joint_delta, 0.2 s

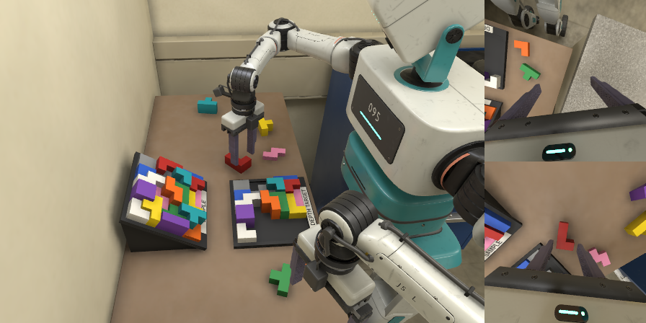R joints 79 62 -84 123 84 -90 -67, 376 -254 55, 0 0 -100, -80 -60 0, 61. L joints 96 72 -85 132 99 -97 80, 329 282 139, 0 0 -100, -34 94 0, 128. Torso joints 380. Base. Camera 526 560 778, -13 -73 -67, -99 17 1

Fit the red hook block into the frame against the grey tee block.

R479498490496476520499500 B500500500
